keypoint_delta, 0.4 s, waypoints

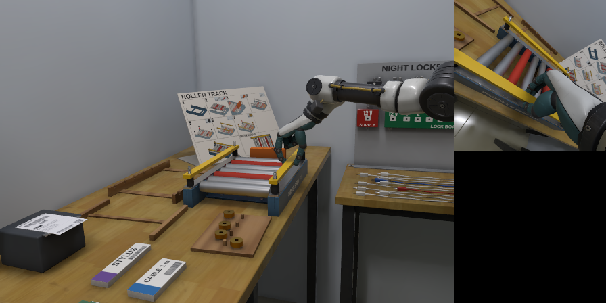R 170 287 1099, -2 100 2, -92 -2 39, 16, tips 15 31 124, 23 62 125, 6 62 125, -10 43 56, -22 42 51. Base. Camera 380, -1 22 97, 100 4 0

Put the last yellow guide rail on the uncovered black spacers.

R500504500487500505514501494t502516495i499492498m499493497r500500500l501499501 B500500500
